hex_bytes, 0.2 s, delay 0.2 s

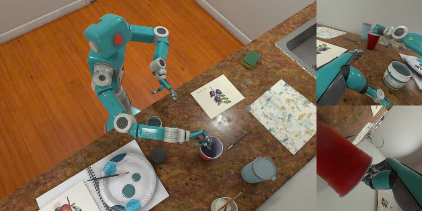R 209 896 258, 75 17 -64, 66 -7 75, 0, tips 11 25 82, 14 34 83, 2 33 82, -9 31 81, -18 30 72. L 20 928 486, -34 41 -85, -93 0 37, 63, tips 10 25 69, 14 -87 70, 2 -88 71, -8 -88 68, -20 -83 55. Camera 1028, 0 90 44, 100 0 0

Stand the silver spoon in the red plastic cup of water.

800800800800800800FFF800800800800800800800800800800800800800800800800800800800800800000800800800800800800800800800800800800800800800
